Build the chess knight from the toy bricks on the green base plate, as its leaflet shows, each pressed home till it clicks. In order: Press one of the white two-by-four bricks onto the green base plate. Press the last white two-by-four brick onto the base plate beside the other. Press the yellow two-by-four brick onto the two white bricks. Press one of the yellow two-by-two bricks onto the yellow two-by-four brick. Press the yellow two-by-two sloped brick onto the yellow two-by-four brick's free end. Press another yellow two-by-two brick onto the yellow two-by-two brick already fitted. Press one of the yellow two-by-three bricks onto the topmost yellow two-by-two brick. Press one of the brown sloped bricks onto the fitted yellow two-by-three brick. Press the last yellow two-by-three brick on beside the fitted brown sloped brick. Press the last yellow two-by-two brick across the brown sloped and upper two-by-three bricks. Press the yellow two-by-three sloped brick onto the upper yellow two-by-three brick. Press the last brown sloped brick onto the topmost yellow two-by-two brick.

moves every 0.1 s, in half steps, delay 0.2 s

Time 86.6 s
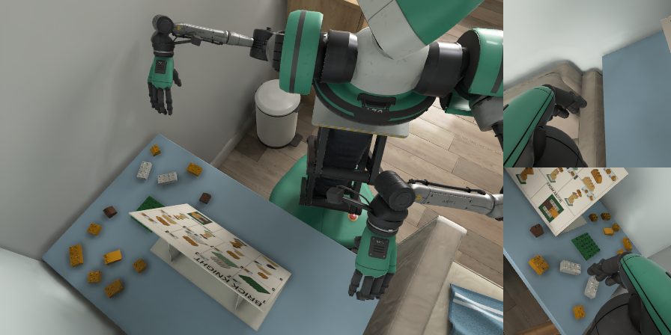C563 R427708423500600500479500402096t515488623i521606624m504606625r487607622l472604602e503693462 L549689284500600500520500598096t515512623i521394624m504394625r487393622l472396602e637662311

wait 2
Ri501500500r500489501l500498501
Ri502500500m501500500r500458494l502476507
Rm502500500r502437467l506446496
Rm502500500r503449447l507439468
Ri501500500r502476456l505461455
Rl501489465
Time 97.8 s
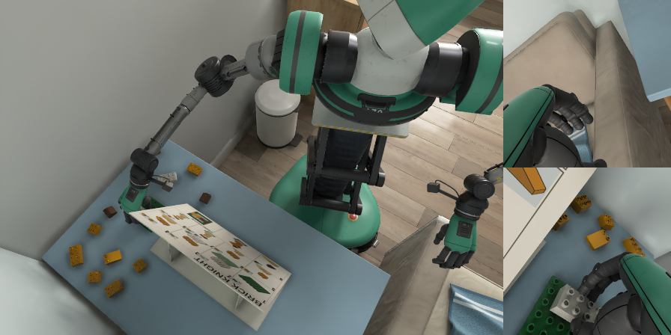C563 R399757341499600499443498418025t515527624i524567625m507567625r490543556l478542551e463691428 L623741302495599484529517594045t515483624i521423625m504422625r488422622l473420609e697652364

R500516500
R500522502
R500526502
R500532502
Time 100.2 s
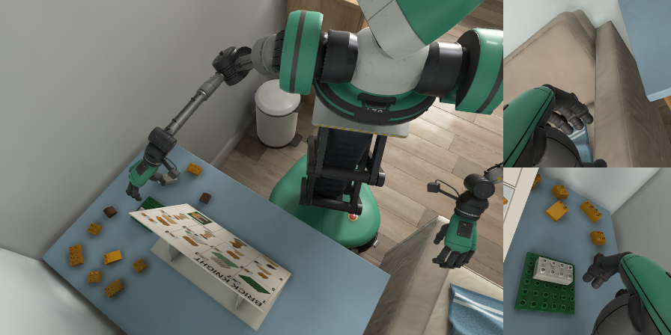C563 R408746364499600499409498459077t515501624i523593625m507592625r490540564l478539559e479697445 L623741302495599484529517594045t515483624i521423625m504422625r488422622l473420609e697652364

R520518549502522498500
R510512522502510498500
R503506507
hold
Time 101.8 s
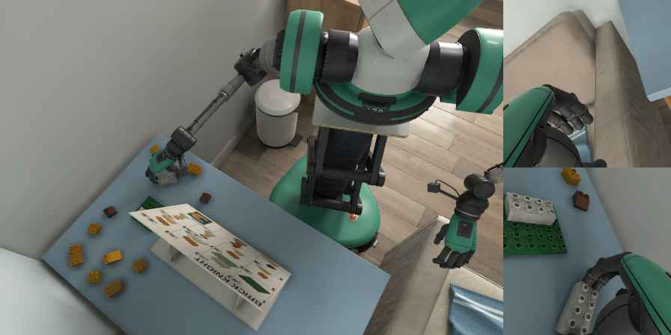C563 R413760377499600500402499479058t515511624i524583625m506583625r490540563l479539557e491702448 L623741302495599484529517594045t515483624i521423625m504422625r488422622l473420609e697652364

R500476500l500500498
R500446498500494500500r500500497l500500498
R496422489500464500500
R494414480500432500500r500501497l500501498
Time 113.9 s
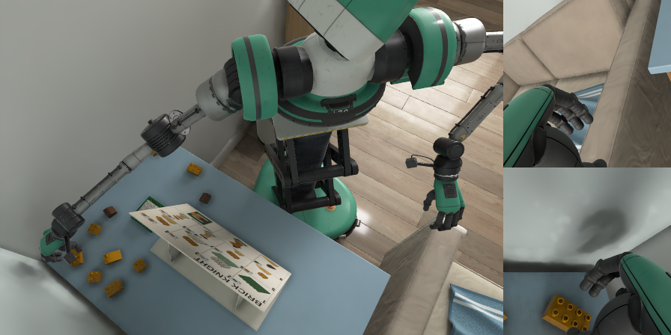C563 R345755309500600500405500467044t515517624i523576625m506576625r490540566l479539560e430691374 L625741329502599483491517598045t515483624i521423625m504422625r488422622l473420609e670652414

Rt500504500i500496500m500496500
Rt501512497i499496499m500496498r500500499l500500499
Rt503527491i499490497m499490495r500500497l501500497
R500502500t504536485i498484494m499484492
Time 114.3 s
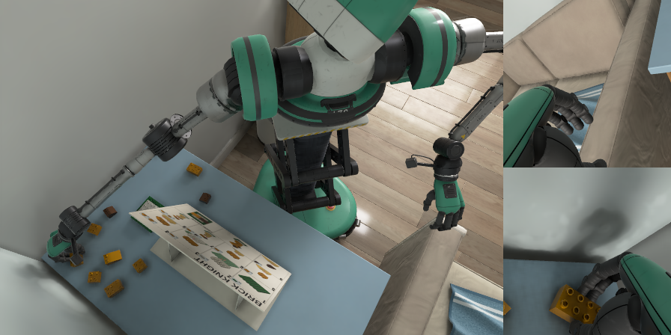C563 R345760310500600500405500467029t515524625i524568626m506568626r490540566l479539560e430691372 L625741329501599483491517598045t515483624i521423625m504422625r488422622l473420609e670652414

Rt503534486r500500497
Rt503535485i498480494m499481493r500500497l501500497
hold
R500488500r500500497
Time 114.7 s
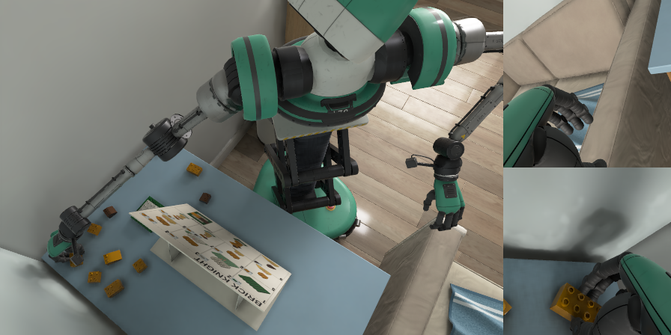C563 R346760310500600500405500467026t516527624i523568625m506568625r490540563l479539557e431691372 L625741329502599483491517598045t515483624i521423625m504422625r488422622l473420609e670652414

R500466500m500481492r500501497l500500498
R514448514500496500500
R540444541500486500500
R563456567500478500500r500501498l500501498
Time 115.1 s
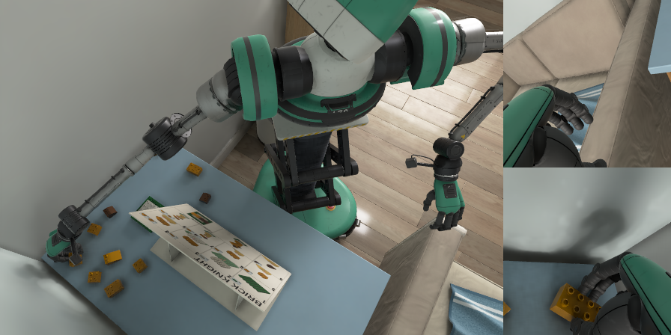C563 R346756310500600500406500467025t515527624i524567626m506567625r490540559l479539554e430692378 L625741329502599483491517598045t515483624i521423625m504422625r488422622l473420609e670652414

R578472584500472500500
R586486594501466498500
R589492594501462498500r499501499l500501499
R596492584501460498500e557488620
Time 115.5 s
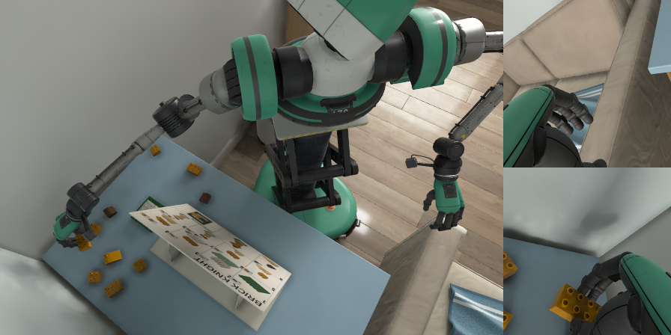C563 R360748324499600500413499452025t515527624i524567625m506567625r490541557l479540552e438697405 L625741329502599483491517598045t515483624i521423625m504422625r488422622l473420609e670652414

R607486567501460498500
R613480547501462498500
R614478524499466497500
R604486510501474496500
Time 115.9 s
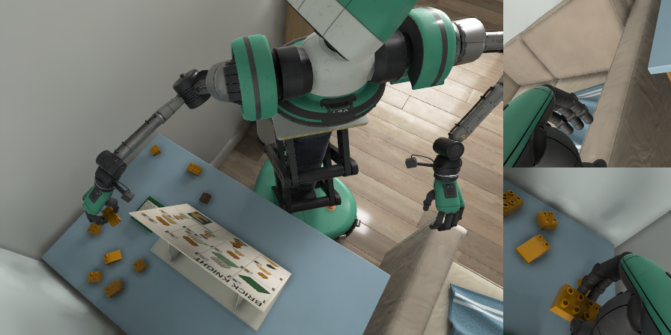C563 R381745340499600500430499429025t515527624i524567625m506567625r490542556l478541551e450694428 L625741329502599483491517598045t515483624i521423625m504422625r488422622l473420609e670652414

R575504510502484497500
R544514513501492498500
R518510510499496497500
R505504503
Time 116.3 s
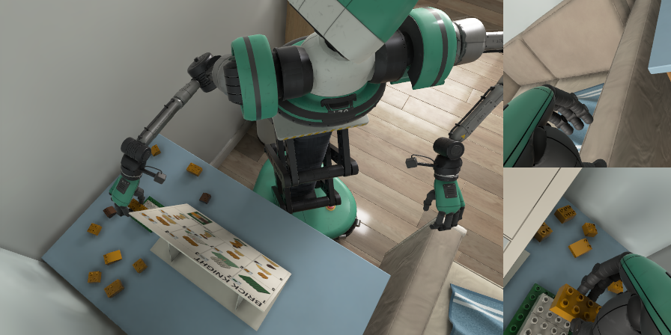C563 R400743344499600501442500419025t515527624i524567625m506567625r490542556l478541551e458692436 L625741329502599483491517598045t515483624i521423625m504422625r488422622l473420609e670652414

hold
hold
R501500498
R503500495 B500500498
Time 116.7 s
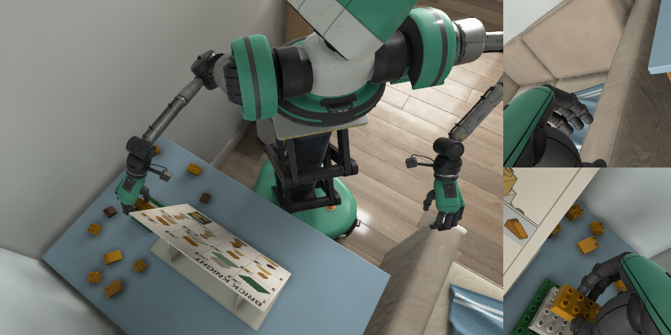C563 R401744344500600500443500418025t515527624i524567625m506567625r490542556l478541551e459692436 L625741329502599483491517598045t515483624i521423625m504422625r488422622l473420609e670652414

R505500489500498500500 B500500495
R507500483500496500500 B500500492
R510500478500494500500t505536485i497481493r500501499l500501500 B500499489
R512500474500494500500 B500499486
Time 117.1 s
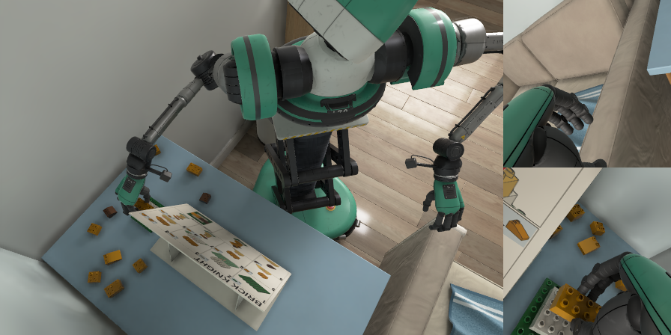C563 R402744344500600500443501418025t515527624i524567625m506567625r490542556l478541551e458693436 L624741328501599483492517598045t515483624i521423625m504422625r488422622l473420609e671652412

R515500469500494500500 B500499484
R517498466500494500500 B500500482
R518498462500492500500 B501500480
R522498459500492500500 B501499478
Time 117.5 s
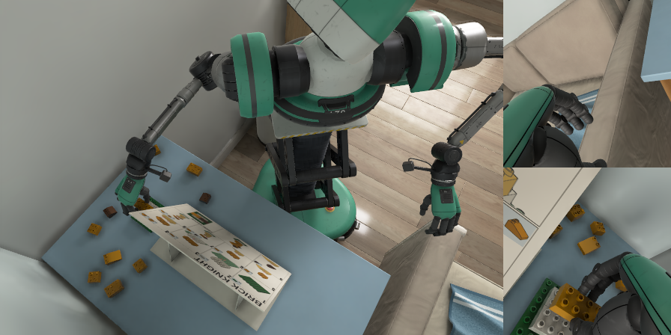C563 R401744344500600501443501418025t516527624i524567625m506567625r490543556l478542551e457694437 L620741324501599483497517598045t515483624i521423625m504422625r488422622l473420609e670652406

R522500457500492500500 B500499477
R520500456500490500500 B500499477
R520500458498490499500 B500499477
R522498457498492499500 B500499477
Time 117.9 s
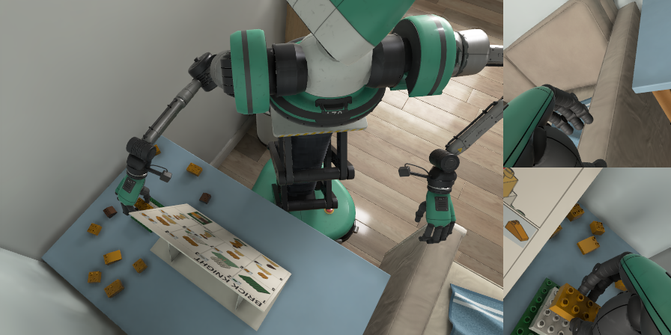C563 R402744344500600501443501418025t516527624i523567625m506567625r490543556l478542551e455696438 L614741318499599483503517598045t515483624i521423625m504422625r488422622l473420609e670652397

R520500459500492500500 B500500478
R520498461500492500500 B501500479
R518498464500492500500 B501499480
R516500468500492500500 B500499482
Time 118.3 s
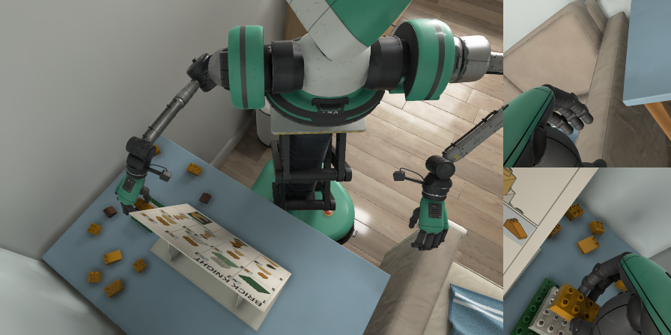C563 R402744345500600500442501418025t516527624i523567625m506567625r490543556l478542551e454698439 L608741314498599483510517598045t515483624i521423625m504422625r488422622l473420609e669652389

R511500472500494500500 B500499485
R511500477500496500500 B500500487
R510498480500496500500t503536484 B500500490
R507500488 B500500493
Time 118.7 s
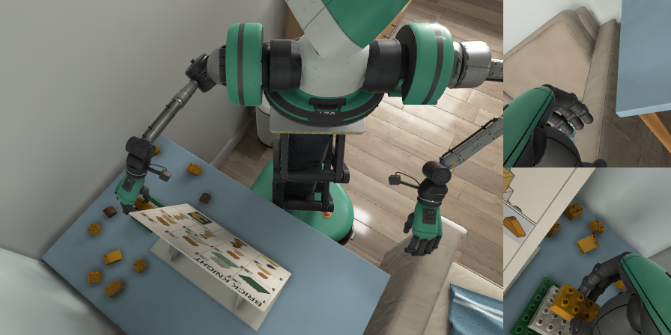C563 R401744345500600501442501418025t516527624i523567625m506567625r490543556l478542551e452699440 L603741311498599483515517597045t515483624i521423625m504422625r488422622l473420609e668652383

R505498493 B500500496
hold
hold
hold
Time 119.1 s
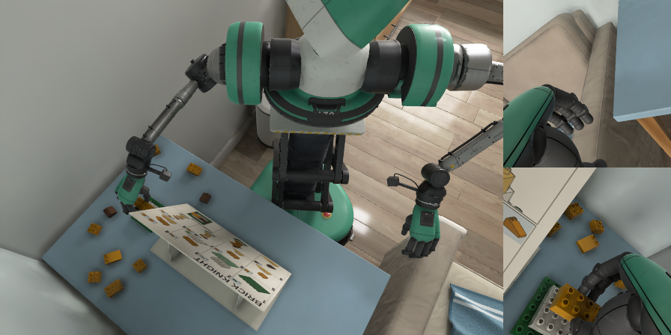C563 R402744345500600501442501419025t516527624i523567625m506567625r490543556l478542551e452700440 L602741310497599483516517597045t515483624i521423625m504422625r488422622l473420609e668652381

R501510498500498500500
R499522497498496499500
R499528497
R500528500
R500522500
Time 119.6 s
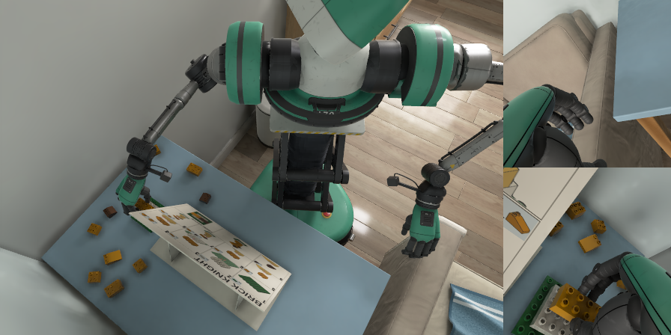C563 R401747344501600500443500418025t516527624i523567625m506567625r490543556l478542551e453700440 L602741310497599483516517597045t515483624i521423625m504422625r488422622l473420609e668652381

R500518500
R500514500
R500510500
R500510500
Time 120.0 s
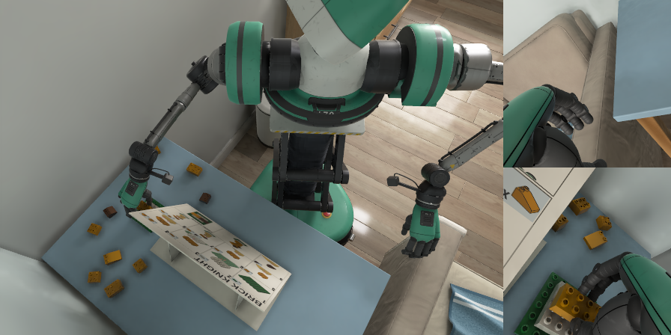C563 R401752344501600500443500418025t516527624i523567625m506567625r490543556l478542551e453701439 L602741310497599483516517597045t515483624i521423625m504422625r488422622l473420609e668652381

R500512500
R502516501
R500520500
R499526502
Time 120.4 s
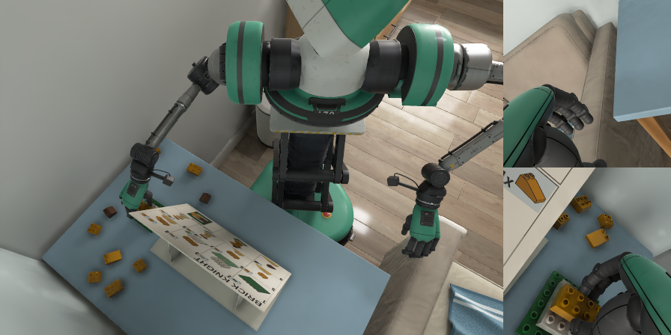C563 R401753344500600499443500418025t516527624i523567625m506567625r490543556l478542551e454701439 L602741310497599483516517597045t515483624i521423625m504422625r488422622l473420609e668652381

R501530503
hold
R501524503503500499500
hold
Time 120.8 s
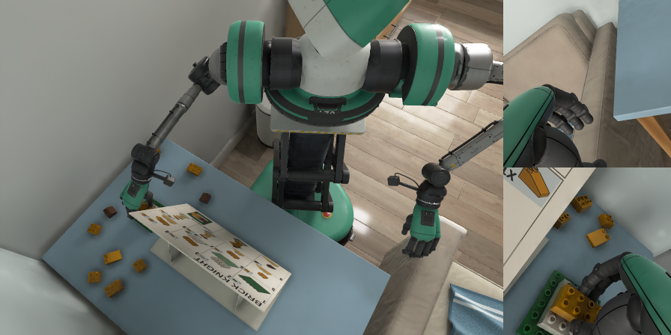C563 R401754344500600499443499418025t515526624i523566625m506566624r490543556l478542551e454702439 L602741310497598483516517597045t515483624i521423625m504422625r488422622l473420609e668652381

hold
R500512500501500498500t502520495i499491498m500491497
R500500500500500500500t501500500i500499500m500499500
R500500500t500499500i500501500m500501500
Rt500499500i500501500m500501500
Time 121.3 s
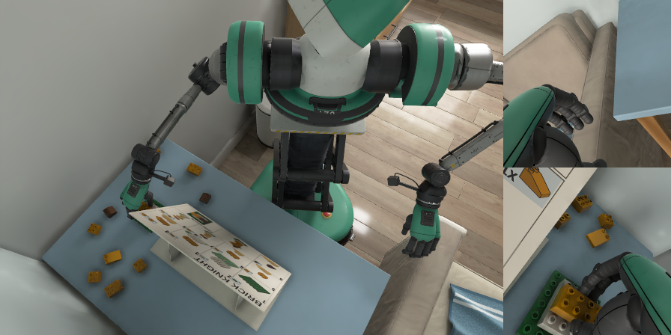C563 R401754344500600499443499418027t516525624i523567625m506567625r490543556l478542551e454702439 L602741310497599483516517597045t515483624i521423625m504422625r488422622l473420609e668652381

R502500501t500499500i500502500m500502500
Rt500499500i500503500m500503500
Rt500492499i500510500m500510500r500499504l501499503
R500496500t499493500m500508500r500499503l500499503
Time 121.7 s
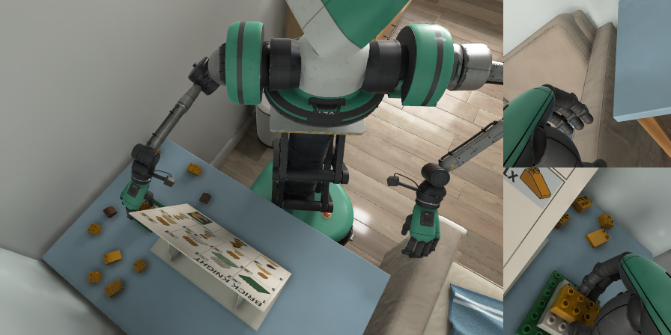C563 R402754344499600499443499418032t516523624i523569625m506569625r490543556l478542551e454702439 L602741310497599483516517597045t515483624i521423625m504422625r488422622l473420609e668652381

R500474500t499495500i500505500r500498507l501498505
R499452491500494500500r500499504l500499502
R496446456500468500500l501498503
R496456420500438500500r500500502l501499503
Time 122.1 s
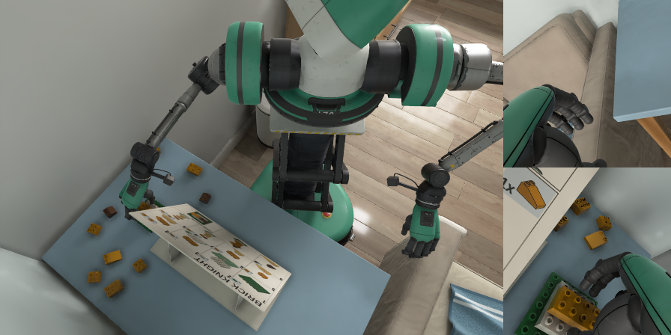C563 R401749343499600499445499417046t515516624i523577625m506577625r490541562l478540555e453700440 L602741310497599483516517597045t515483624i521423625m504422625r488422622l473420609e668652381

R496476403503420499500r500500502l501499503
R494496402503414499500r500500502e402458410
R495506405500412500500r500500502l500500502e419468393
R497508408498412499500t500501500
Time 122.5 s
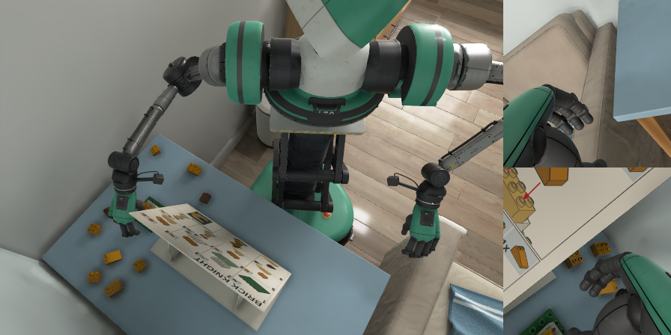C563 R401744326500600501495501400046t515516624i523577625m506577625r490541564l479539558e432692426 L602741310497599483516517597045t515483624i521423625m504422625r488422622l473420609e668652381

R496508420498426499500
R494508434497442501500
R495512441500448500500
R497514444500458500500
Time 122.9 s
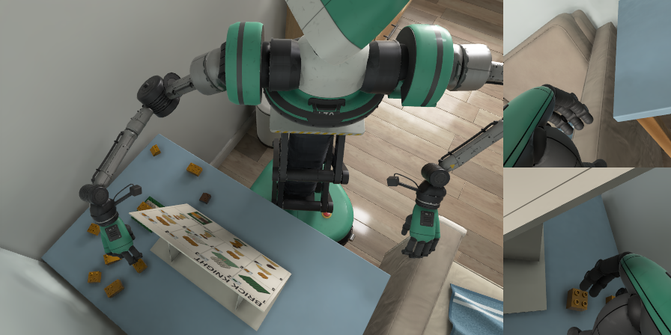C563 R400746309500600500547500412046t515517624i523577625m506577625r490541566l478539560e422687402 L602741310497599483516517597045t515483624i521423625m504422625r488422622l473420609e668652381

R497516448498470499500
R501514468499484502500
hold
hold
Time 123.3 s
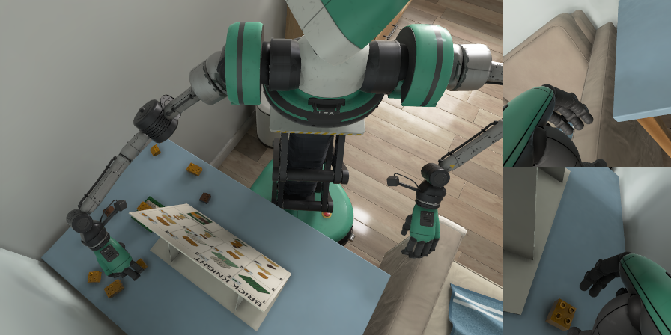C563 R399749298501600500567500426045t515517624i523577625m506577625r490541566l478539560e424687383 L602741310497599483516517597045t515483624i521423625m504422625r488422622l473420609e668652381

hold
hold
R501526504
R502550511t500503500i500498500m500498500
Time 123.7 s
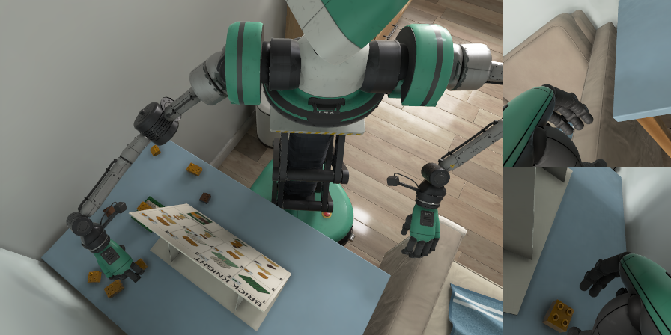C563 R399749299500600500567500426045t515517624i523577625m506577625r490541566l478539560e424687383 L602741310497599483516517597045t515483624i521423625m504422625r488422622l473420609e668652381

R504558512t500508500i500492500m500492500
R502548505t500512500i500489500m500489500
R502528501t500511500i500489500m500489500
R500510500500500500500t500502500i500499500m500499500
